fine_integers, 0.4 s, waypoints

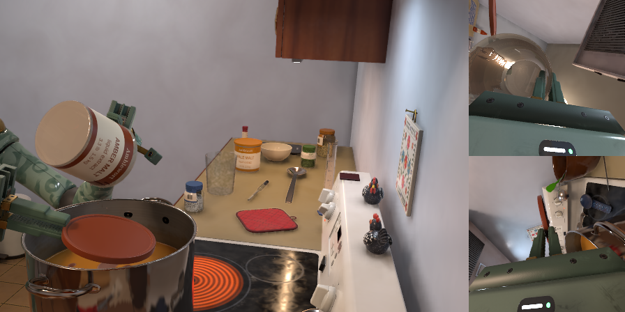R 577 -281 361, 95 19 -26, -25 -4 -97, 9. L 550 -46 453, 31 -86 40, 15 46 87, 8. Base. Camera 914 -835 635, -17 95 -27, 98 19 4
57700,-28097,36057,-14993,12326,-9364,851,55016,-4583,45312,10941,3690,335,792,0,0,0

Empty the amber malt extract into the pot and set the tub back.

57706,-28117,36055,-14997,12335,-9355,0,55064,-3586,45640,10059,3918,17,0,-2,1,1
